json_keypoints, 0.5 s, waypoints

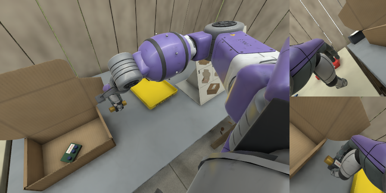R 437 -187 887, -10 -1 -100, 99 -6 -10, 24, tips 15 26 124, 20 65 125, 4 65 125, -13 59 122. L 438 319 841, 54 -18 -82, -78 25 -57, 60, tips 15 -9 124, 22 -84 126, 4 -84 125, -13 -85 122. Base. Head -46 48. Camera 154 -57 1265, 46 -48 -75, -72 -69 0
{"right": {"points": [449.3, -186.0, 1006.5, 415.5, -185.8, 889.3, 459.4, -188.6, 885.0], "thumb": [15.2, 26.1, 124.0], "index": [20.2, 65.2, 125.3], "middle": [3.9, 65.3, 125.3], "ring": [-12.8, 59.1, 121.9]}, "left": {"points": [373.0, 340.5, 939.7, 407.1, 329.5, 818.3, 469.5, 309.2, 864.2], "thumb": [15.3, -9.3, 124.4], "index": [21.6, -84.5, 125.6], "middle": [3.8, -84.3, 125.4], "ring": [-12.8, -85.2, 121.8]}, "base": [0.0, 0.0, 0.000], "head": [-0.804, 0.843]}

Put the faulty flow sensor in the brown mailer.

{"right": {"points": [433.4, -65.3, 1011.2, 414.9, -65.3, 891.7, 444.2, -66.9, 890.8], "thumb": [16.9, 53.5, 114.1], "index": [20.0, 48.8, 120.0], "middle": [4.5, 56.6, 121.9], "ring": [-11.8, 56.3, 119.8]}, "left": {"points": [372.8, 340.7, 939.8, 406.7, 329.5, 818.3, 469.6, 309.1, 864.5], "thumb": [15.3, -9.4, 124.4], "index": [21.5, -84.7, 125.6], "middle": [3.7, -84.2, 125.4], "ring": [-12.8, -86.1, 121.8]}, "base": [-0.2, 0.1, 0.000]}
